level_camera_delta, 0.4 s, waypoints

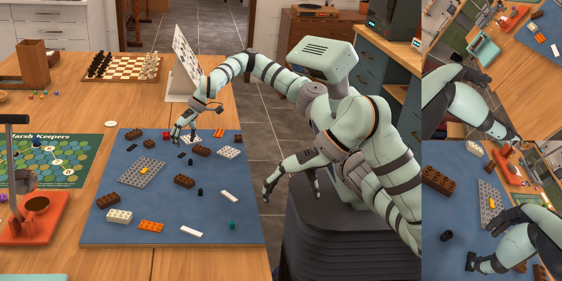R -69 684 1189, -1 100 0, -84 -1 -54, 44, tips 13 11 105, 20 68 105, 5 67 105. L 173 472 621, 0 100 0, 100 0 4, 81, tips 13 10 103, 18 -89 104, 3 -90 105. Base. Camera 775, 2 50 87, 100 -3 0

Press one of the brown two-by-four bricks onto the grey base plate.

R549516536500458498501t500500500i500500500m500500500 L500500500500500500500 B500500500
